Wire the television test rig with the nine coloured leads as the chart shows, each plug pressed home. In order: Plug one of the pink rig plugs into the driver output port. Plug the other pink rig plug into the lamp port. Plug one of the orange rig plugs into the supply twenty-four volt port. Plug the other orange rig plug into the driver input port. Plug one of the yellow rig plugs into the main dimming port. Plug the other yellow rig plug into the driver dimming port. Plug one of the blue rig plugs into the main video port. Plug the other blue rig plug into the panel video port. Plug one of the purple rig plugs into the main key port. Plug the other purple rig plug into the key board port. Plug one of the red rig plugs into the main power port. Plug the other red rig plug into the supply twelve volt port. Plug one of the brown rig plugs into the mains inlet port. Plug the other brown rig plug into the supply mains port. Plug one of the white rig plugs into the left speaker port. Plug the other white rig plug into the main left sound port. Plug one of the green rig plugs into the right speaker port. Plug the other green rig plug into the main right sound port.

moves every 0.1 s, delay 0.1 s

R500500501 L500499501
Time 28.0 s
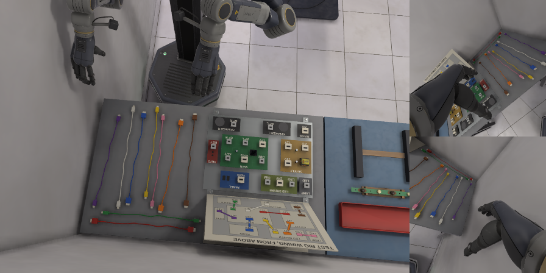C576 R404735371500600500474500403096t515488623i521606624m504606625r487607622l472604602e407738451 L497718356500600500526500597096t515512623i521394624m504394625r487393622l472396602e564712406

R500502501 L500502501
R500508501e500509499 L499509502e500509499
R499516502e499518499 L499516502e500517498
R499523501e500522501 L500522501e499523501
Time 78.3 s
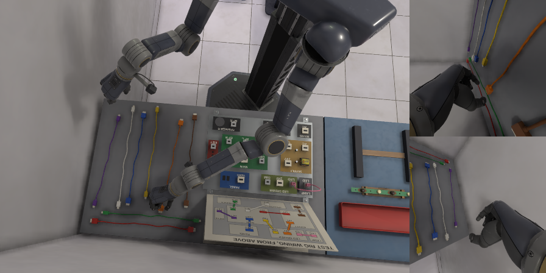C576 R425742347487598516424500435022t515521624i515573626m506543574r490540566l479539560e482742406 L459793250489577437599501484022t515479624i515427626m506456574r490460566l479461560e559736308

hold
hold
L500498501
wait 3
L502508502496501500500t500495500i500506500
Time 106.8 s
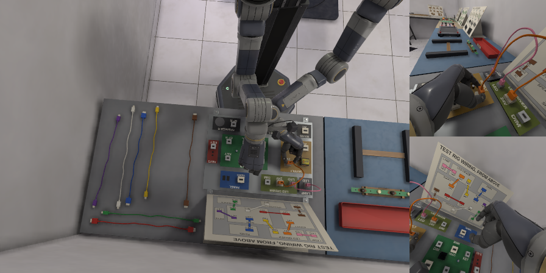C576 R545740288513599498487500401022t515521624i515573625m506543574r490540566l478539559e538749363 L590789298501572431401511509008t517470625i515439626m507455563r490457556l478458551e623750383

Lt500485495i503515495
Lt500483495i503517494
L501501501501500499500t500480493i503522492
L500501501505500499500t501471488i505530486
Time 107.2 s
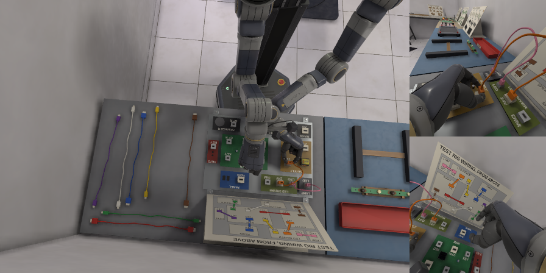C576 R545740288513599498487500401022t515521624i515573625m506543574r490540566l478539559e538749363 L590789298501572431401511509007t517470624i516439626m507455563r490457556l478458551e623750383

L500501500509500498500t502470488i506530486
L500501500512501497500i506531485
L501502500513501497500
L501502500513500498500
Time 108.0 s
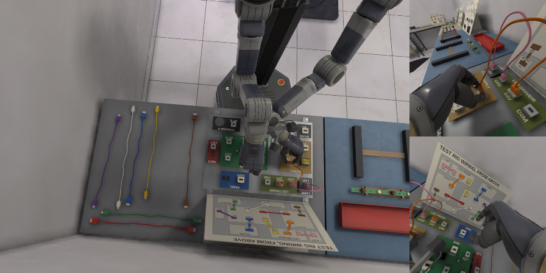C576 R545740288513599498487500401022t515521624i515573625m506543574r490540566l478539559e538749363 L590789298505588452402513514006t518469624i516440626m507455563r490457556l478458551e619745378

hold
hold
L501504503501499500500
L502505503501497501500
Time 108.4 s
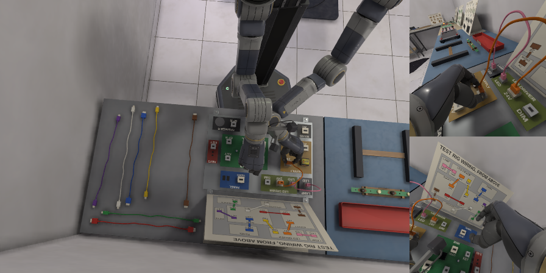C576 R545740288513599498487500401022t515521624i515573625m506543574r490540566l478539559e538749363 L590789298505588452402513514006t518469624i516440626m507455563r490457556l478458551e619745378

L502507503
L501508503502498500500
L502509502
L502509502
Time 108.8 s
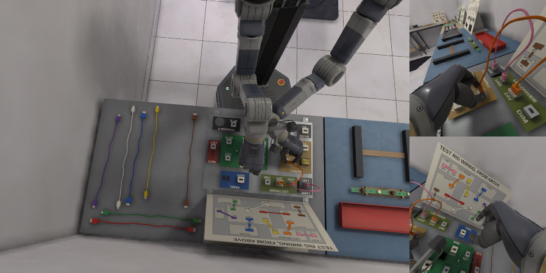C576 R545740288513599498487500401022t515521624i515573625m506543574r490540566l478539559e538749363 L590790298506588453401512511006t518469624i516439626m507455563r490457556l478458551e618744377

L502510503
L502508502
Lt498471488
hold
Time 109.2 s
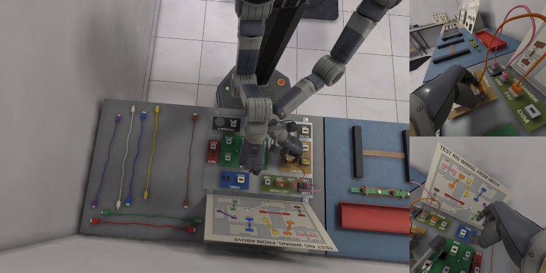C576 R545740288513599498487500401022t515521624i515573625m506543574r490540566l478539559e538749363 L590791298506588453401512511006t518468624i516439626m507455563r490457556l478458551e617744377

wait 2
R501502502500498499500i500499500 L501503501t499484495i503519493
R502504504500495497500t500509499i500490498m500500499r500500499 L501500501t500498500i500502500
R502507507500491495500t500502501i500497500m500500501r500500501 L501500501t500501500i500499500
R502508509499489495500t500508499i500492498m500501500r500501500 L501500501t500502500i499498500
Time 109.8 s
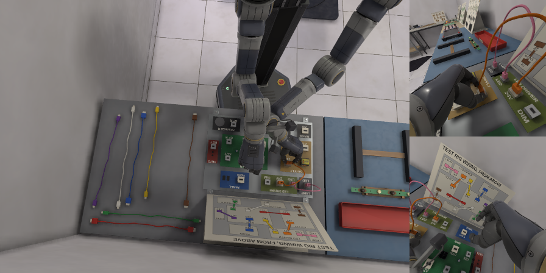C576 R546741288515599499490500400019t515522624i515570625m506543574r490540566l478539559e538750364 L590791298506588454401512511007t518469624i516438626m507455563r490457556l478458551e617744377

R501507508499491495500t501518495i502482495m500500497r500501498l501500498 L501496501t500503499i500497499
R501505506500494496500t500499501i500502501m499500500r500500501l501500500 L501490501t499506500i499493499m500500502r500501502l500501501
R502502504t499493502m500500501r500500501l500500501 L501478501t498506500m500501505l501502503
L501467501500502500500t498503501i499496500m500501506r500502506l501503504
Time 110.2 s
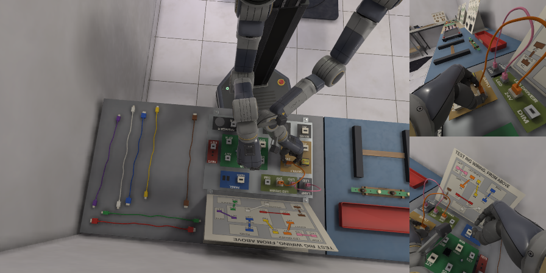C576 R546745291522598501504500400000t516536622i516557623m506543572r490541565l479539558e536752368 L590789298506589454401512511013t518473624i516434626m507455563r490457557l478458551e618744377

Rm500500501 L501457501501505498500m499500506r500500504l501501505
L501451501503507495500t499499500m499500506r500501503
L500448500504510494500i500501500m500500505r500500502l500500503e505492487
L501449500504512493500m500501503r500500502
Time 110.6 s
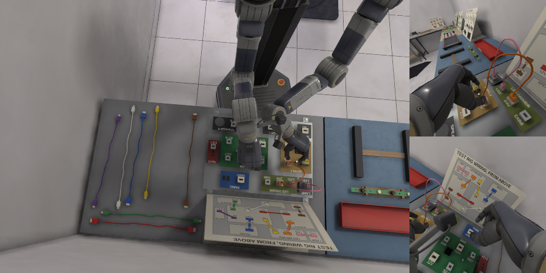C576 R547745291522597501504500400016t515525625i516569626m506543574r490540566l478539560e537752368 L590771298506590456403515518018t516476625i515430626m506456570r490459562l479461557e619743375

L504454499504513492500m500500502r500500502l500500502
L507462497504514492500r500500502
L513475494505514492500
L518486491505515492500r500501501
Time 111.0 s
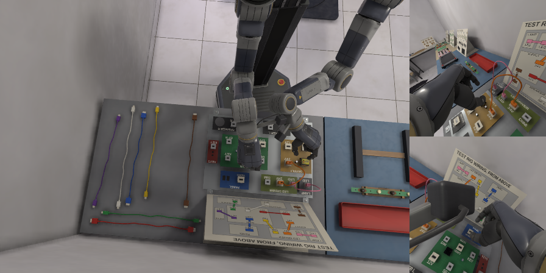C576 R547745291522597501504500400016t514525625i516569626m506543574r490540566l478539560e537752368 L591751297507592461411523538017t515476624i515430626m506456574r490459564l479461559e623740370

L520493490505516491500r500501501
L521496490505515491500
L522496489505515492500
L522496489505516492500
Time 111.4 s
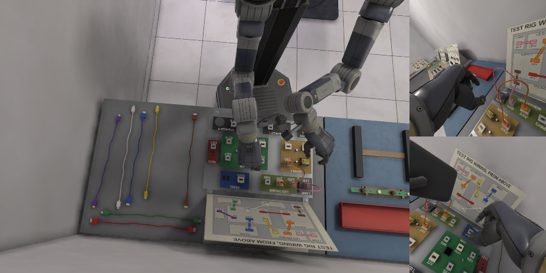C576 R547745291522597501504500400016t514525625i516569626m506543574r490540566l478539560e537752368 L600747293511594467426530560017t515476624i515430626m506456574r490460566l479461559e631742369

L522495490504516491500
L521495490504515491500
L521496490505515492500
L522496489505515492500e521499499
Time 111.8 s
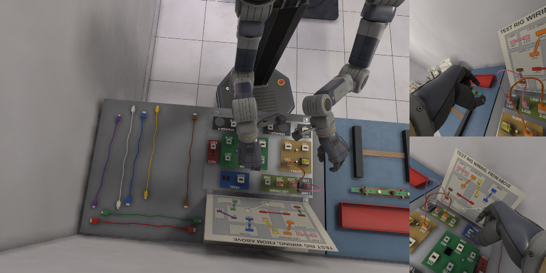C576 R547745291522597501504500400016t514525625i516569626m506543574r490540566l478539560e537752368 L610745288516594471447533578017t515476624i515430626m506456574r490460566l479461559e639743370

L522496489505515491500
L521495490505515491500
L521495490505516492500
L521496490505516492500
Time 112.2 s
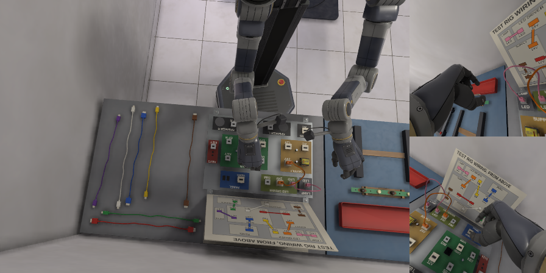C576 R547745291522597501504500400016t514525625i516569626m506543574r490540566l478539560e537752368 L619744283522594475471531590017t515476624i515430626m506456574r490460566l479461559e648743370

L521496490505515492500
L521495489505515491500
L521495489505515491500
L521496490505515492500
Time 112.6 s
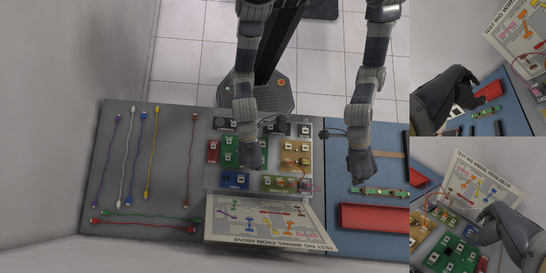C576 R547745291522597501504500400016t514525625i516569626m506543574r490540566l478539560e537752368 L629742278529593477497525597017t515476624i515430626m506456574r490460566l479461559e655741369

L522496490504516492500
L522496490505516492500
L521495490505515491500
L521495490505515491500
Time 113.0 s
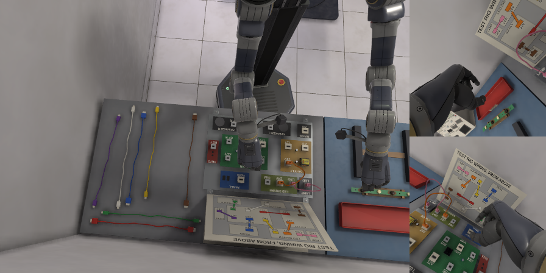C576 R547745291522597501504500400016t514525625i516569626m506543574r490540566l478539560e537752368 L639740273535591477523516596017t515476624i515430626m506456574r490460566l479461559e662737367

L520496491505515492500
L520496491504514493500
L516497494503511494500
L510498497502508496500
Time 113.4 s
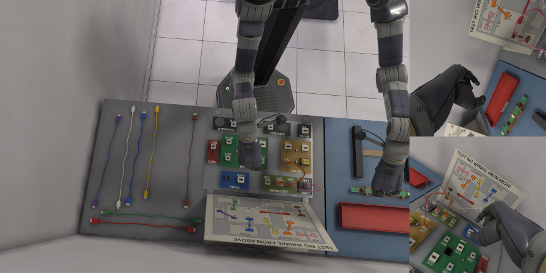C576 R547745291522597501504500400016t514525625i516569626m506543574r490540566l478539560e537752368 L648739268541588475546504589017t515476624i515430626m506456574r490460566l479461559e668732365

L504498499501504498500
hold
hold
L500499501
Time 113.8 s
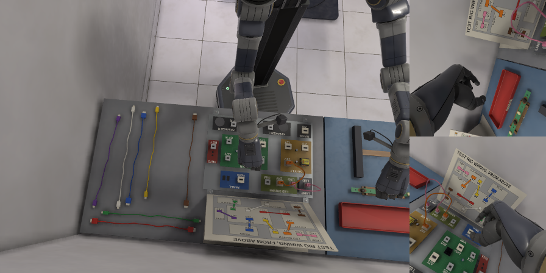C576 R547745291522598501504500400016t514525625i516569626m506543574r490540566l478539560e537752368 L651738267542587474552500585017t515476624i515430626m506456574r490460566l479461559e669730364

hold
hold
R499500501 L500500501
hold
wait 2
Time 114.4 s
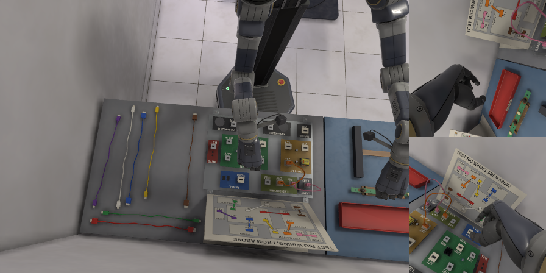C576 R547745291522597501504500400016t514525625i516569626m506543574r490540566l478539560e536752368 L651738267542587474552500585017t515476624i515430626m506456574r490460566l479461559e669730364

B500500498
L500500501 B501499492
B503498483
B505497474
B506496466
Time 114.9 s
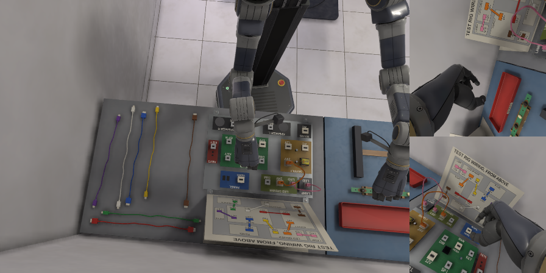C576 R543745292522598500502500400016t514525625i516569626m506543574r490540566l478539560e535752369 L647738265541587472554501584017t515476624i515430626m506456574r490460566l479461559e667730362

B507495458
B509494450
B510493444
B510493438
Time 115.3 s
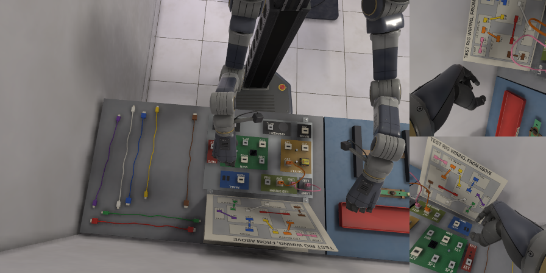C576 R524745295522598497489500401016t514525625i516569626m506543574r490540566l478539560e525752373 L623739255538587468565501576017t515476624i515430626m506456574r490460566l479461559e656730348

B511492432
B512491428
B513491425
B513491422
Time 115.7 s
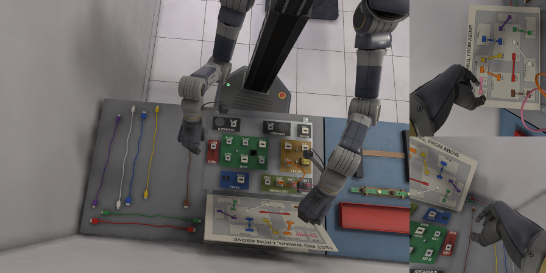C576 R494745306521598493469500405016t514525625i516569626m506543574r490540566l478539560e512752381 L583739246530587461579501561017t515476624i515430626m506456574r490460566l479461559e635730331

L500499502 B513490420
Le502497498 B513490420
B513490421
B513491422
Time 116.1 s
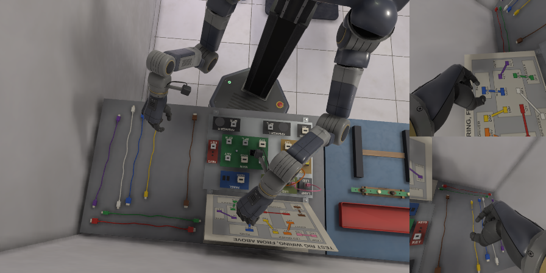C576 R463745326519597488446500416016t514525625i516569626m506543574r490540566l478539560e498752395 L534739246520587454591500540017t515476624i515430626m506456574r490460566l479461559e606730315

B513491425
B512491428
B511492433
B510493438
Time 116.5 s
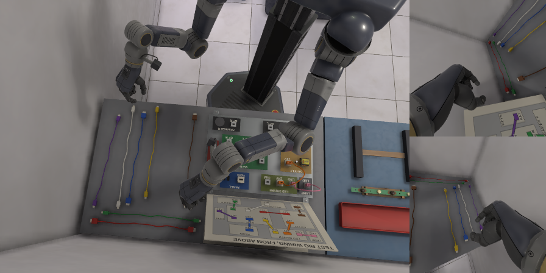C576 R438745352515597484428500430016t514525625i516569626m506543574r490540566l478539560e489752411 L489739258509587451598500518017t515476624i515430626m506456574r490460566l479461559e575730308

B509493444
B508494451
B507495458
B506496466
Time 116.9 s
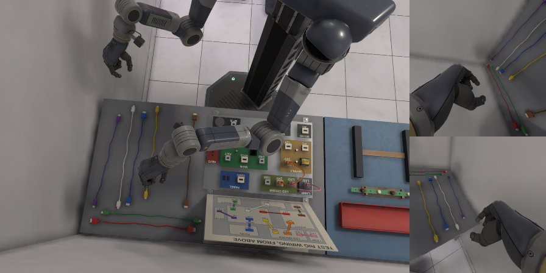C576 R424745375512597481417500444016t514525625i516569626m506543574r490540566l478539560e485752424 L458738273500587450600500500017t515476624i515430626m506456574r490460566l479461559e551730308

B505498475
B503499483
B501499492
hold
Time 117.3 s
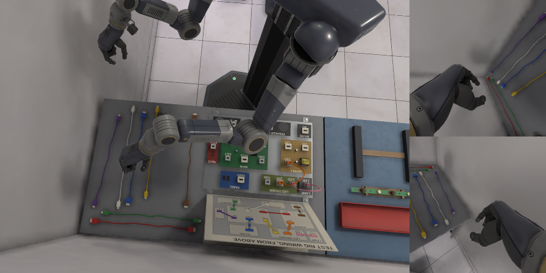C576 R419745386511597480413500451016t514525625i516569626m506543574r490540566l478539560e483752430 L444739282496587450600500492017t515476624i515430626m506456574r490460566l479461559e540730309

hold
hold
hold
hold
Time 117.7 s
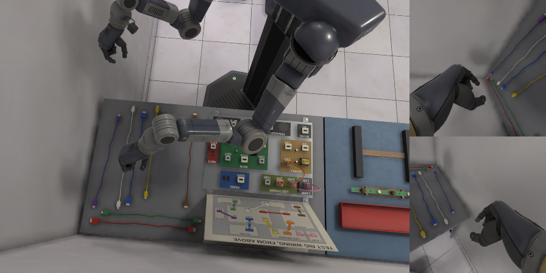C576 R419745387511597480413500452016t514525625i516569626m506543574r490540566l478539560e483752430 L444738283495587450600500492017t515476624i515430626m506456574r490460566l479461559e539730309

hold
hold
L501506498499500500500
L501516494498500500500
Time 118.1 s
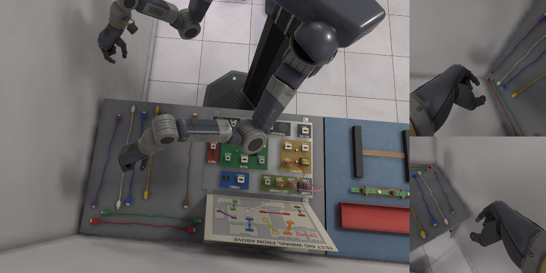C576 R419745386511597481413500452016t514525625i516569626m506543574r490540566l478539560e483752430 L444739282495587450600501492017t515476624i515430626m506456574r490460566l479461559e539730309

L500528489497500500500
L499538484496500501500
L499543482495500501500
L500544482494500501500
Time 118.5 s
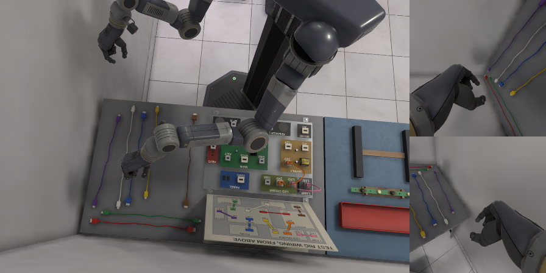C576 R419745386511597481413500452016t514525625i516569626m506543574r490540566l478539560e483752430 L443753276495584446600500492017t515476624i515430626m506456574r490460566l479461559e543734311

L500544483494499501500
L499544483495499501500
L499544485495500501500
L499543486495501501500
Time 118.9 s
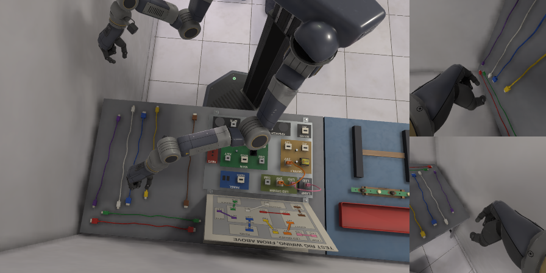C576 R419745386511598481413500452016t514525625i516569626m506543574r490540566l478539560e483752430 L443773268496579439600500493017t515476624i515430626m506456574r490460566l479461559e545739314

L500539491497500501500
L500533495498500501500
L500524499
L501515501
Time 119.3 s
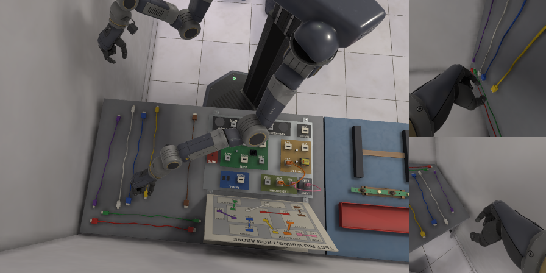C576 R419745386511598481413500452016t514525625i516569626m506543574r490540566l478539560e483752430 L442789264495577436600500492017t515476624i515430626m506456574r490460566l479461559e544741317

L501507501
hold
hold
hold
hold
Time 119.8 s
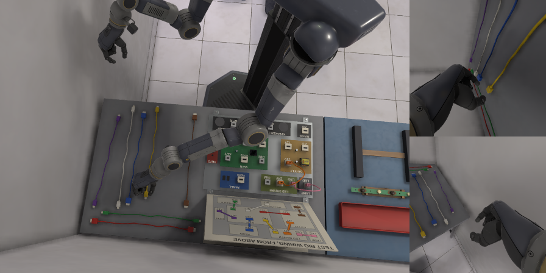C576 R419745386511598481413500452016t514525625i516569626m506543574r490540566l478539560e483752430 L442792264495577436600501492017t515476624i515430626m506456574r490460566l479461559e544741318

L502508502496499500500t500497500i500505500
L503517503492499500500t500496500
L502518503490500501500t500496500i500506500
L501513502491500501500t499496500i500506500
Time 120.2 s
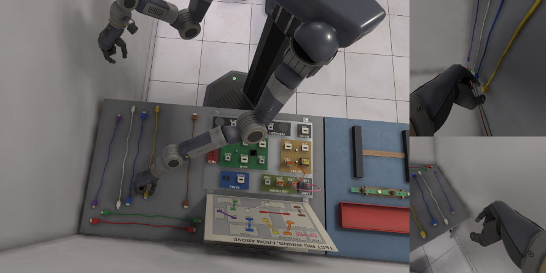C576 R419745386511598481413500452016t514525625i516569626m506543574r490540566l478539560e483752430 L443797264495571430600500493012t515473624i515435626m506456574r490460566l479461559e544742320

L501508502495500500500t500496500i501506500
Lt500496500i501506500
Lt500496500i501506500
Lt500496500i501507499
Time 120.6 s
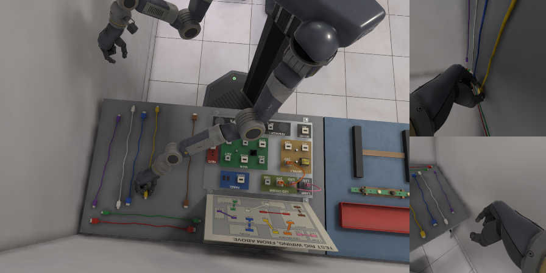C576 R419745387511597480413500452016t514525625i516569626m506543574r490540566l478539560e483752430 L442799264495567426600500493005t515468624i516440626m506456574r490460566l479461559e543744323

Lt500499500i501505499
L502498501t500495498i501508497m500500499r500500499
L502491502t501489496i502513495m500500497r500500497l500500497
L501482503t501487496i502513495l501500497
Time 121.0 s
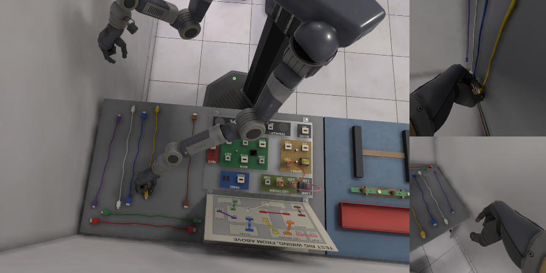C576 R419745387511597481413500452016t514525625i516569626m506543574r490540566l478539560e483752430 L443799265495567426600500493003t515468624i516443626m506456574r490460565l479461559e543744323

L501470504500499501500t501491498i501507498m500500497r500500497
R502500500 L500464506502498501500t501493498i501506498m500500497r500500497l501499498e504497492
R504503497502502501500 L497469507507495502500m500500497l500500498
R507507493505503501500 L495479506511493503500t501491497i501509497m500500497r500500497l500500498
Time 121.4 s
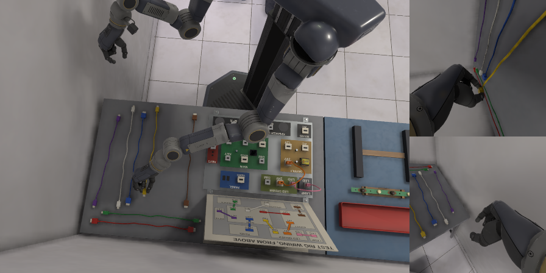C576 R419745386510598481412500452016t514525625i516569626m506543574r490540566l478539560e483752430 L442786267496569427600501496003t515467624i516443626m506456570r490460561l479460556e546744321

R513513486509506502500 L494487506512491503500t501493498i501507498m500500497r500500497l500500498
R517518481512508502500 L494490506513490503500m500500497r500499498l500499498
R519520479513509503500 L495491506514490504500t501494499m500500497
R520522479514510503500 L494491506515490504500r500498499
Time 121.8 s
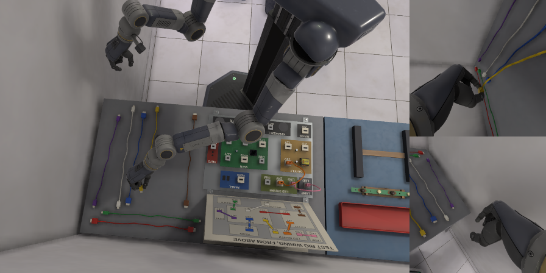C576 R425752380506600495408504461016t514525625i516569626m506543574r490540566l478539560e487754429 L440781270501581442599506510003t515467624i516443626m506456566r490460558l479460553e541741320

R520522478514510503500 L494491506514490504500
R519522478514509503500 L494491507514490504500
R519522478514509503500 L495492506514490504500
R519522478513510503500 L494492506514491504500
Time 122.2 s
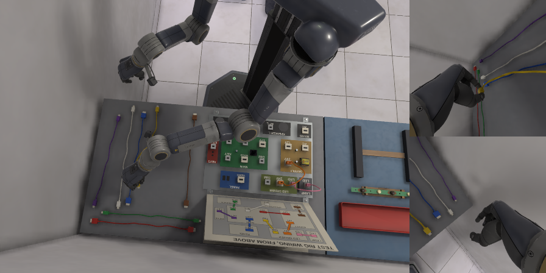C576 R433762371502599516403506476016t514525625i516569626m506543574r490540566l478539560e491754425 L437778273503592462596509527003t515468624i516443626m506456565r490458558l479459553e536738320

R519523478513510502500 L494491506514490503500
R518523479514509502500 L495491507514490503500
R518522479514509503500 L495492506514490504500
R519522479513509503500 L495493506514490504500
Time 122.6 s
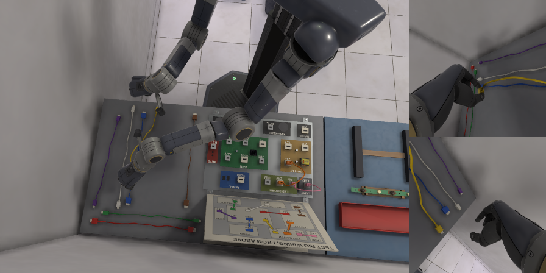C576 R441772362502593536400505492016t514525625i516569626m506543574r490540566l478539560e491751417 L434775276501599483590506543003t515468624i516443626m506456565r490458558l479459553e531734320

R518523480513509502500 L495492506514491504500
R515525483511508502500 L496493506513491504500
R510527489507505502500 L497494505509493503500
R506528495504503501500 L498496504506496501500
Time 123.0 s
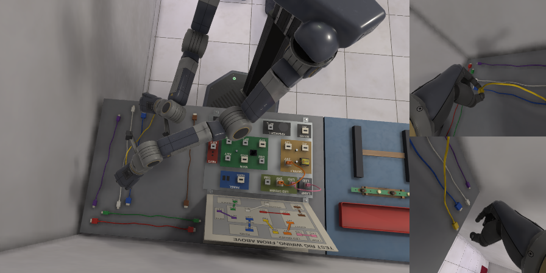C576 R448783354503585552400500506016t514525625i516569626m506543574r490540566l478539560e492744403 L431773279496600503583501556003t515468624i516443626m506456565r490458558l479459553e528731320

R503523500 L499497503503498501500
R501515501
R501508502
hold
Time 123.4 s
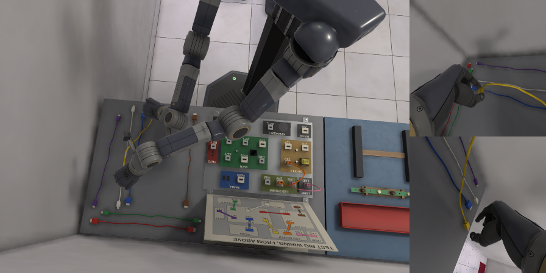C576 R449792353504584554400500508016t514525625i516569626m506543574r490540566l478539560e493742400 L430772280495600507581500559003t515468624i516443626m506456565r490458558l479459553e527730320

hold
R500499501
hold
hold
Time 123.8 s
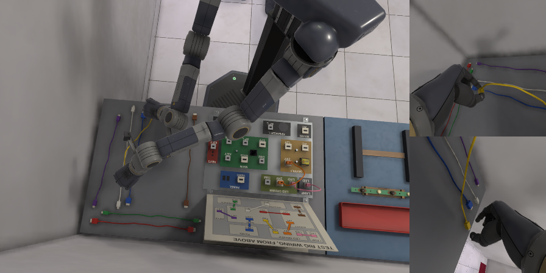C576 R449792353504584554400500507016t514525625i516569626m506543574r490540566l478539560e493742400 L430772280495600507581500559003t515468624i516443626m506456565r490458558l479459553e527730320

hold
R500498502 L501498502
Lt501492498i501506498m500500501
hold
R500500501
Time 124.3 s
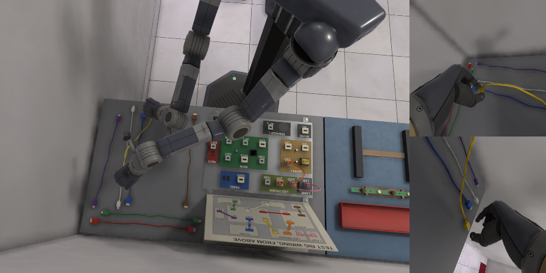C576 R449792354504584554400500507016t514525625i516569626m506543574r490540566l478539560e493742400 L431772280495600507581500559003t515468624i516443626m506456565r490458558l479459553e527730320

hold
hold
R500499501499502500500
R500499502499505500500
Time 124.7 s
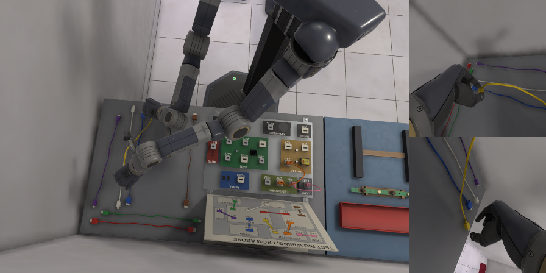C576 R449792353504584554400500508016t514525625i516569626m506543574r490540566l478539560e493742400 L431772280495600507581500559003t515467624i516443626m506456566r490458558l479459553e527730320

R499499502498509501500
R499499502496513501500
R498499502496514501500
R498499503496513501500
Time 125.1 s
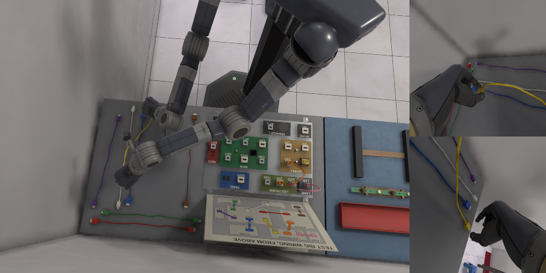C576 R449792354511586549403499523016t514525625i516569626m506543574r490540566l478539560e492740398 L431772280495600507581500559003t515467624i516443626m506456566r490458558l479459553e527730320

R499499503497510501500
R500499502498507500500
hold
hold
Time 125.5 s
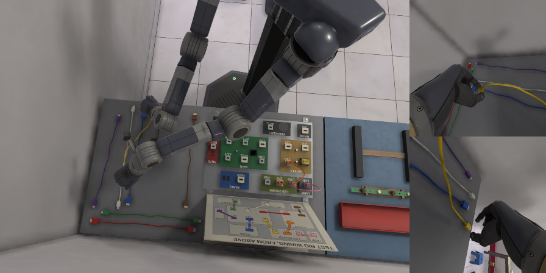C576 R448792354517588544407500536016t514525625i516569626m506543574r490540566l478539560e491737396 L430772280495600507581500559003t515467624i516443626m506456566r490458558l479459553e527730320

hold
hold
R500500502
hold
hold
R501499502
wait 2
